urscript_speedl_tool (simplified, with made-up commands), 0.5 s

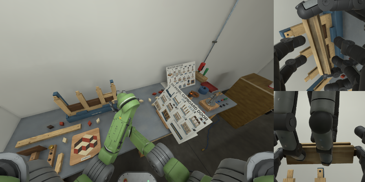R -111 498 410, -25 -81 53, 90 0 44, 112, tips 18 -64 146, 18 63 147, -18 67 146, -18 -68 146. L -114 496 413, -32 68 66, 5 71 -70, 43, tips 18 30 147, 18 -30 146, -18 -29 146, -18 30 147. Base. Head 0 45. Camera 833, 0 71 71, 100 0 0

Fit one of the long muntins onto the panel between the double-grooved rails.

right: speedl(in_tool([0.000, 0.000, 0.000, 0.00, 0.00, 0.00]), a=5)
right: rq_move(29)
right: set_thumb([0.000, 0.000, 0.000])
right: set_index([0.000, 0.000, 0.000])
right: set_middle([0.000, 0.000, 0.000])
right: set_ring([0.000, 0.000, 0.000])
left: speedl(in_tool([0.000, 0.000, 0.019, 0.00, 0.00, 0.00]), a=5)
left: rq_move(169)
left: set_thumb([0.000, -0.003, 0.000])
left: set_index([0.000, 0.003, 0.000])
left: set_middle([0.000, 0.002, 0.000])
left: set_ring([0.000, -0.003, 0.000])
set_base([0.000, 0.000, 0.000])
set_head([0.00, 0.00])
